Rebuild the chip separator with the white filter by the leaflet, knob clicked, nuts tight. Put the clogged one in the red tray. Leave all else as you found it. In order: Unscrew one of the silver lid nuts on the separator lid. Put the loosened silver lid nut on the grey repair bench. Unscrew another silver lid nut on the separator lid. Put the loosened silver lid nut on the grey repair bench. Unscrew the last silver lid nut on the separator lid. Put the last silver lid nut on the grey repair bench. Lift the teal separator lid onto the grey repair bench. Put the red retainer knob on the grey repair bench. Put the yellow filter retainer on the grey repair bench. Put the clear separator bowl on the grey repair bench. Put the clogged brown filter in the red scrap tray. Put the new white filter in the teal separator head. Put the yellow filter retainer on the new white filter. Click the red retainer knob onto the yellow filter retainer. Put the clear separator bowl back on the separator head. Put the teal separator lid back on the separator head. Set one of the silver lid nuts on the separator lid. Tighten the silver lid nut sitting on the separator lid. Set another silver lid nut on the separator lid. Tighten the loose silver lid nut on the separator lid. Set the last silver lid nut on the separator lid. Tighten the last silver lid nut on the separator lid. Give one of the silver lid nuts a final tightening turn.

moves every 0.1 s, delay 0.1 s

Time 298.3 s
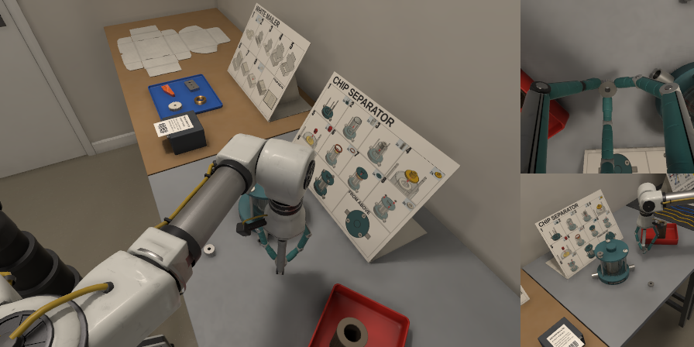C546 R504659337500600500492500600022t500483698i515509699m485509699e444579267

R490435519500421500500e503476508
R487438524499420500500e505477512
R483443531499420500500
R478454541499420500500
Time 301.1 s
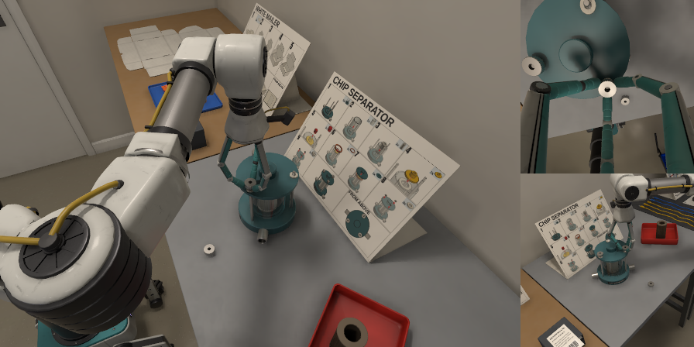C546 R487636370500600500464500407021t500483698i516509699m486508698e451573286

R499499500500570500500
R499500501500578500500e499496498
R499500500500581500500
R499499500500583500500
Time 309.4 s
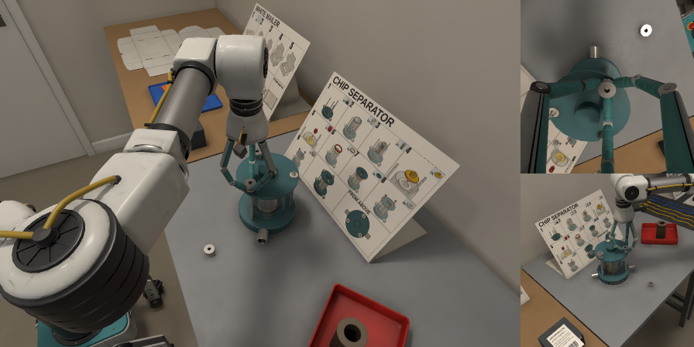C546 R487637369500600500435500576021t500483698i515508699m485510699e450570285

R499498501500583500500
R498498500500583500500i476488490m522484489e500496500
R498498500500582500500
R499498500500582500500
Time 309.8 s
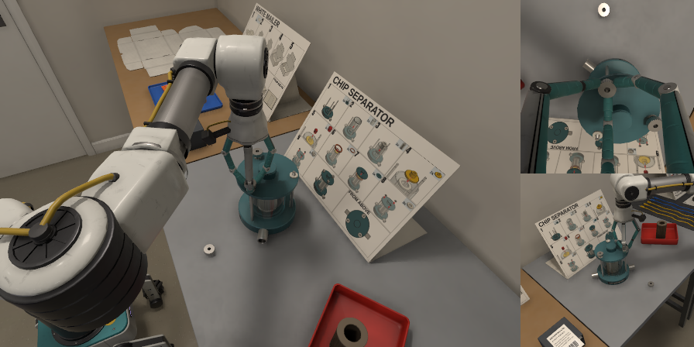C546 R487637369500600500519500598021t500483698i515508699m485510699e450569285

R499498500500583500500e500495501
R499498500500583500500
R498498500500583500500
R498498500500583500500
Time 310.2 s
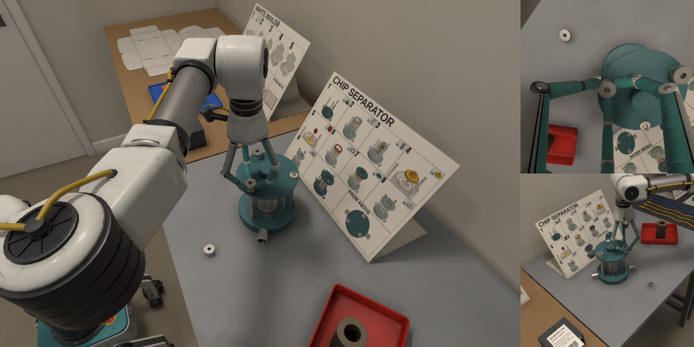C546 R487637370500600500588500548021t500483698i515508699m485509699e450568285

R498498500500583500500e499493500
R498498500500583500500
R498498500500583500500
R498498500500582500500t500517495m522483490
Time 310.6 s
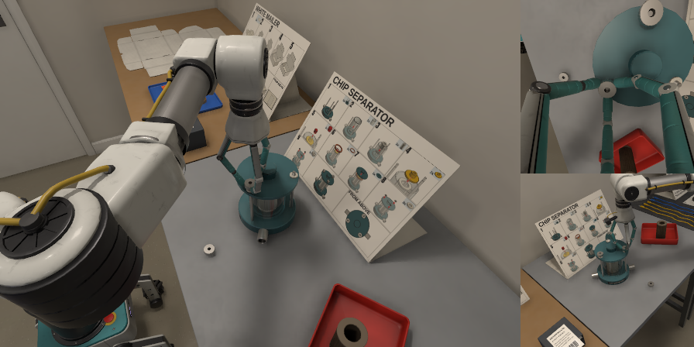C546 R487637370500600500592500461021t500483698i515508699m485509699e450566285

R498498500500582500500e499493500
R498498500500578500500
R498498500500558500500
R498498500500534500500
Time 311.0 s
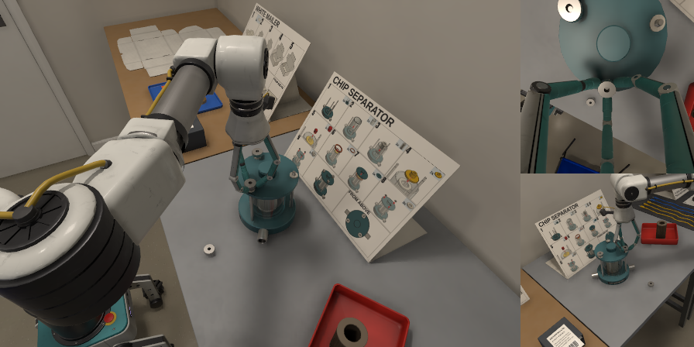C546 R488637369500600500530500405022t500482699i515508699m485509699e450564285

hold
hold
hold
hold
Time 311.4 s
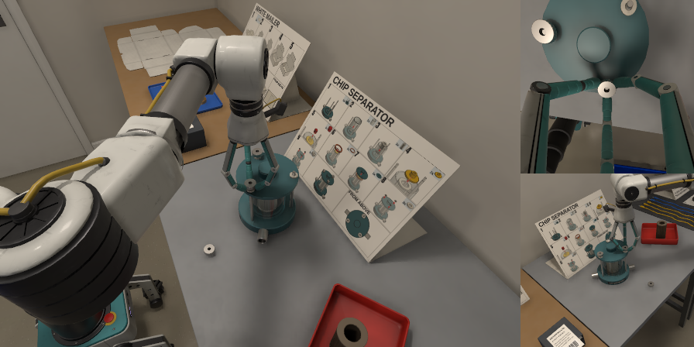C546 R488637369500600500511500401022t500482699i515508699m485508699e450564285

Rt500514496i482491493m517488493
R498498501499498500500t500505499i494497498m506496498
R498498501499496500500t500499500i501500500m499500500
R498498501500491500500t500499500i501501500m499501500
R498498500500472500500t500498500i501501500m499501500
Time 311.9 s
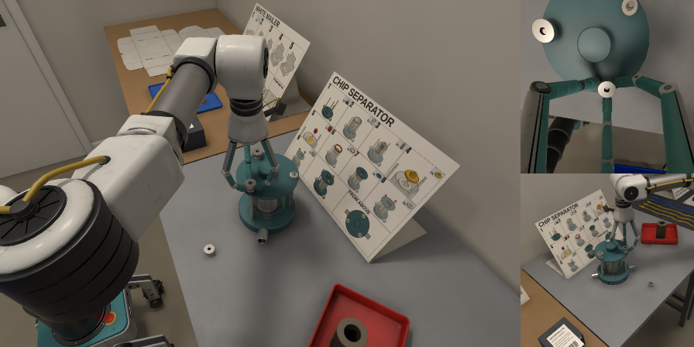C546 R487637369500600500514500401026t500480699i517509699m483510699e450564286

R498499500500450500500t500498500i501501500m498501500
R498499500500432500500t500494500i506503500m495503500e500505498
R499499501500423500500i507503500
R499498501500420500500i505502500m496502500
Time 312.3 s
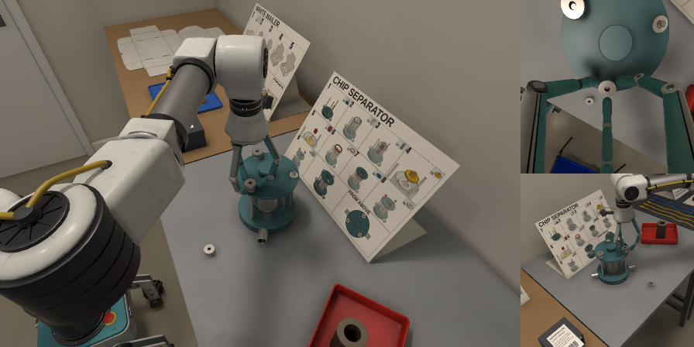C546 R487637369500600500568500427036t500475699i522512699m479512699e450565285

R499498501500419500500i501501500e501506500
R499499501500418500500
R499499500500418500500
R498499500500418500500e500506498
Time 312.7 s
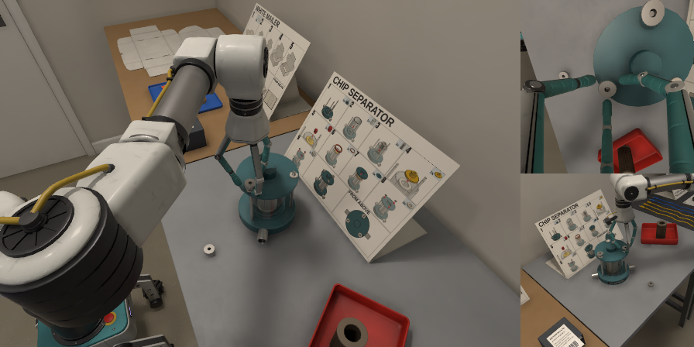C546 R487637369500600500600500506039t500474699i523513699m477513699e450567285

R498499500500418500500
R498499501500418500500e500503499
R498498501500418500500
R498498501500418500500
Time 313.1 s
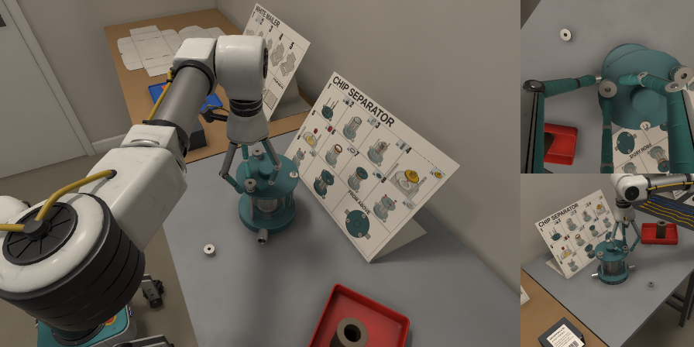C546 R487637369500600500558500581039t500474699i523513699m477513699e450568285

R499499501500418500500e501505501
R499499501500419500500
R499499501500419500500
R498498501500418499500e500505498
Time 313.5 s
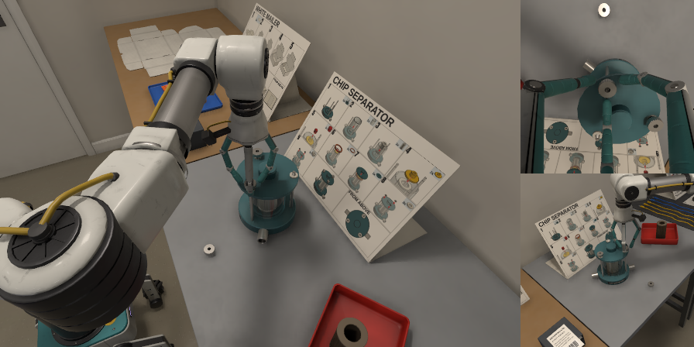C546 R487637369500600500464500593039t500474699i523513699m477513699e450570285

R498499500500418499500
R498499500500418499500e500502499
R498499500500418500500
R499498501500418500500
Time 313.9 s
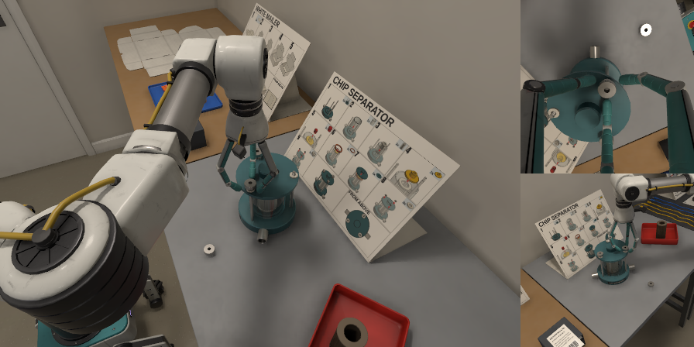C546 R487637369500600500405500531039t500474699i523513699m477513699e450571285

R499498501500418500500e500504499
R499499501500418500500
R498499500500423499500
R498499500500443499500
